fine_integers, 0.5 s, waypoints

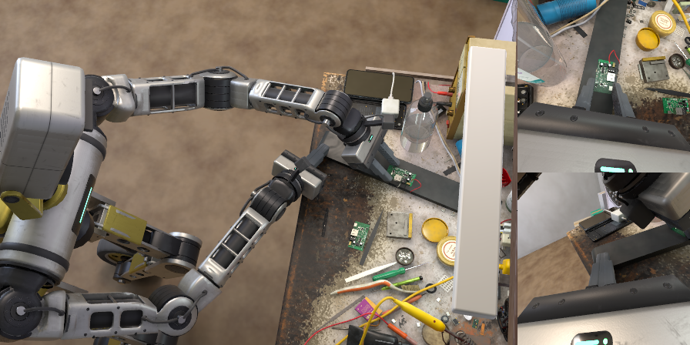R 524 291 28, 42 86 -30, 90 -44 0, 0. L 676 267 30, 64 -19 -74, -29 -96 0, 32. Camera 608 -409 1342, -15 42 -89, 98 19 -7
52378,29103,2757,-18046,-11216,-13289,0,67579,26671,3018,28073,-4083,10767,3193

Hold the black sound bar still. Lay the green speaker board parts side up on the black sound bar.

52465,29084,2428,-18165,-11186,-13148,0,67574,26688,2896,28105,-4079,10782,4693
